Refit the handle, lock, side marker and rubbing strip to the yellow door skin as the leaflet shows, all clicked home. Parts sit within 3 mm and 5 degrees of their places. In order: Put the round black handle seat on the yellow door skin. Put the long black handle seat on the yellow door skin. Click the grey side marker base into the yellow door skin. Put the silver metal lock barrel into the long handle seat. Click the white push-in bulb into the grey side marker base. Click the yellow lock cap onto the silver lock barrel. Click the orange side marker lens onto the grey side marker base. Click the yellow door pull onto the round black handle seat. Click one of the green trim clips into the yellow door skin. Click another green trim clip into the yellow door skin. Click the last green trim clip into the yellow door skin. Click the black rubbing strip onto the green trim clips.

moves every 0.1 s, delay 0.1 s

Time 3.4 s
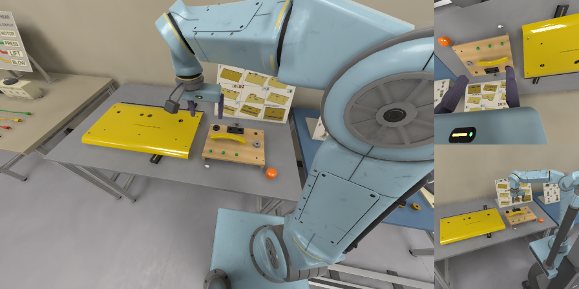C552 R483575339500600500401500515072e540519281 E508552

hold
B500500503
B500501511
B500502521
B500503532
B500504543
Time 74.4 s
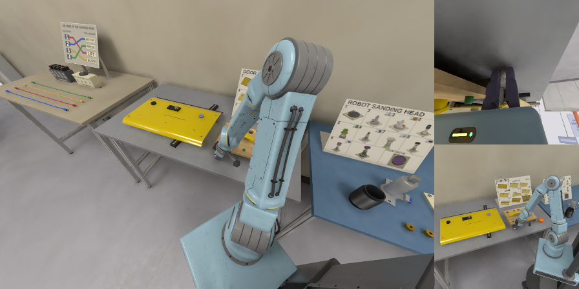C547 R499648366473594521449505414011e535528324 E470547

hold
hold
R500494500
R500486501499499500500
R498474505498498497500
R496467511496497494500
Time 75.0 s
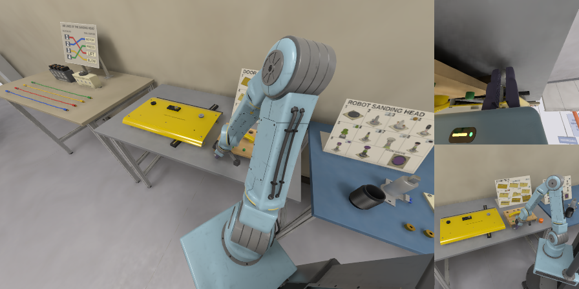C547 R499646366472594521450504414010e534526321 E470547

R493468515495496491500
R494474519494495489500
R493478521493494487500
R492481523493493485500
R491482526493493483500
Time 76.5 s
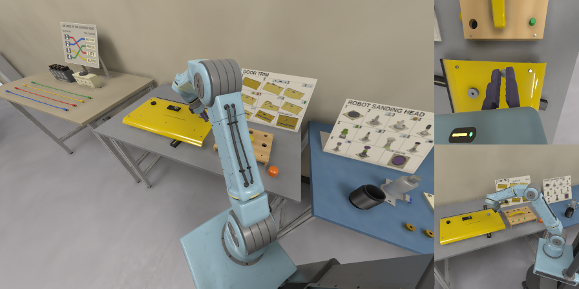C547 R487616404549587494485502401010e498541340 E470547

R491497529498492482500
R491498529498493482500
R491499529499493481500
R491502529499492481500
R491504529499492482500
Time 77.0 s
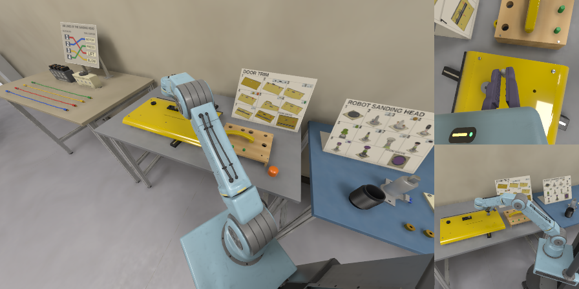C547 R481614419576565500499502400010e480559350 E470547

R491508529500492482500
R491515529501492482500
R492520524501494485500
R496523516500496490500
R498519508500498495500
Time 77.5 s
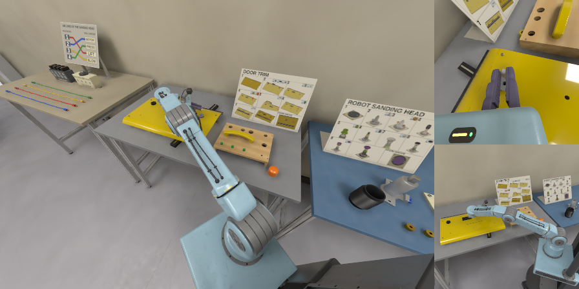C547 R476620434592538511512500401010e467584357 E470547

R500510503
hold
hold
hold
R499506500
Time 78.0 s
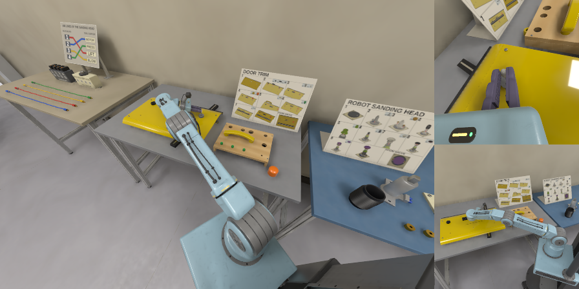C547 R476624436593534513514500401010e465590359 E470547

R499511500
R499512500
R500510500500499500500
R500511500
R501514500
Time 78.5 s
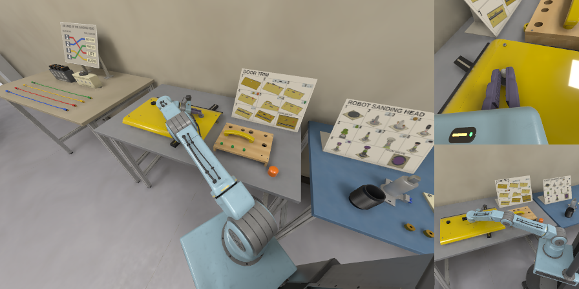C547 R475629436593534514515500401010e465591359 E470547

R500510500
hold
hold
R500504500499500501500
R500499500500500501500
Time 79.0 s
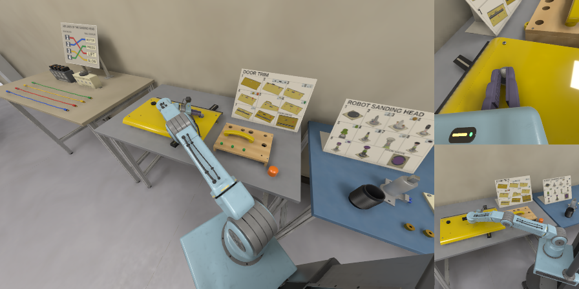C547 R475630436593533514515501401011e464593360 E470547

R500498500
hold
hold
R500498500501500499510
hold
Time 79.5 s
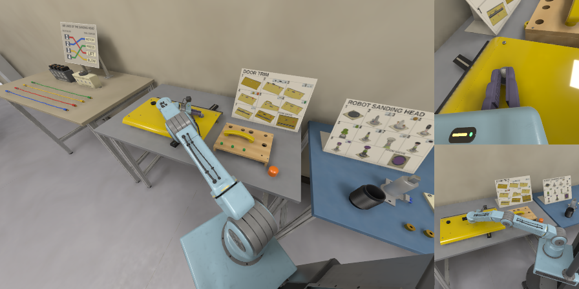C547 R475630436593534514515501401011e465591359 E470547

R499499500500499500500
hold
R500500499
R500500497
R498497496
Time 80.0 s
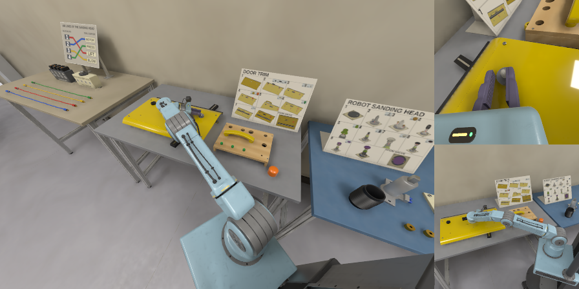C547 R475630436593534515516501401021e465590358 E470547

R493491498
R494489498500503503500
R498491497499507509500
R504495498498509514527
R507499498498510516500
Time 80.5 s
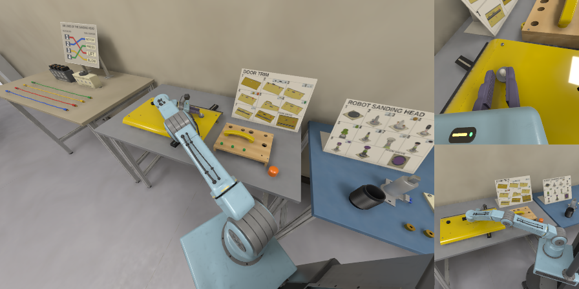C547 R473626434591539511511502401021e465589358 E470547

R509501497499512515500
R509501497500513514500
R510501498501513513500
R511501498501513513500
R512501497502514512500
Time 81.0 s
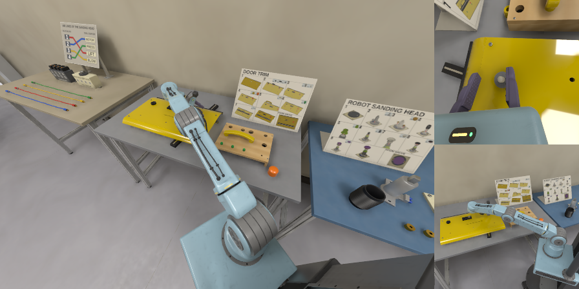C547 R478626433578563492489501401048e473588363 E470547

R512501497502515511500
R512502498502515510500e522495509
R514503498503516509500
R515501498503517508500
R515501498503518507500
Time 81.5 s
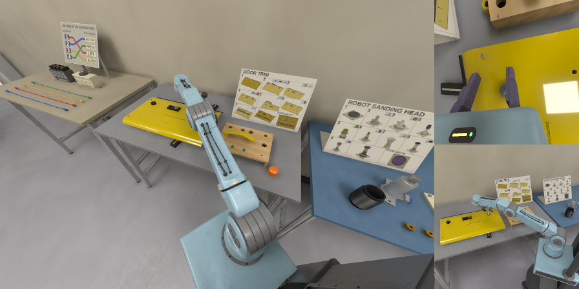C547 R484627431559577476462500407048e484584368 E470547

R515503498503518505500
R516502498503518504500
R517502498503518504500
R517502498502518503500
R517502498502519502500
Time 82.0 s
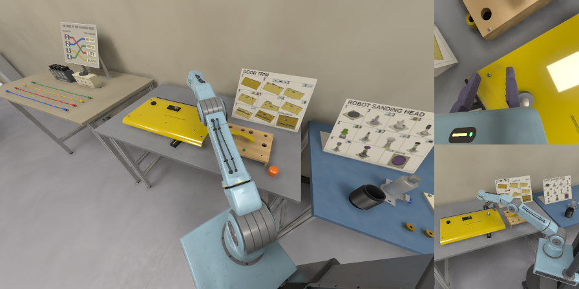C547 R493628430541584464434500425048e495581370 E470547

R516503499501519501500
R516503498501518501500
R517503498501518501500
R518502498501518501500
R518503499501519500500
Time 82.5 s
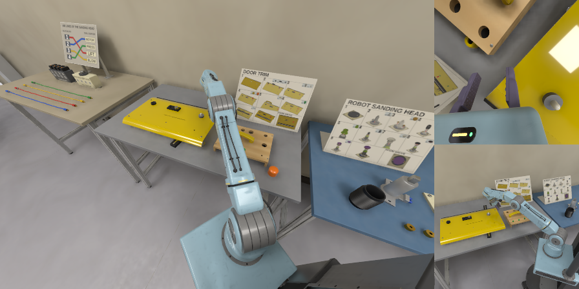C547 R502629429524586455412500453048e504579372 E470547

R517503499500519500500
R517504499500519500500
R517504499500518500500
R517504498500518500500
R517505499500518500500
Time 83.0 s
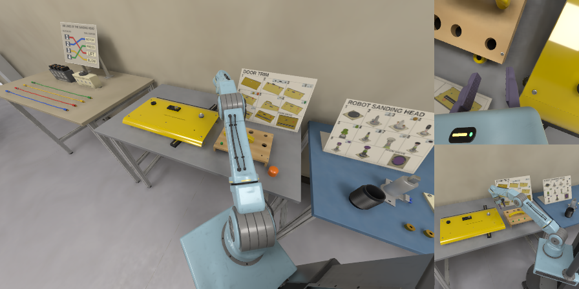C547 R511631429507586450401500486048e513578373 E470547

R518505499500519500500
R517505499500519500500
R517506498500518500500
R516509498500517500500
R514511498500515500500
